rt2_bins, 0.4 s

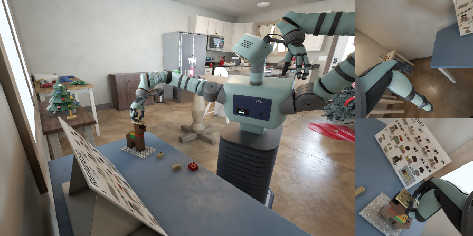R 568 -409 906, 0 0 -100, 100 6 0, 3, tips 14 27 89, 15 50 91, 5 37 62. L 330 151 1136, 0 0 -100, -82 -57 0, 81, tips 13 10 103, 18 -89 104, 3 -90 105. Base. Camera 1067 174 1194, -77 -54 -34, -58 81 0

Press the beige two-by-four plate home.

0 128 128 118 128 128 128 241 128 129 128 128 128 128 128 128 128 128 128 128 128 128 128 0 128 128 128 128 128 128 128 128 128 128 128 128
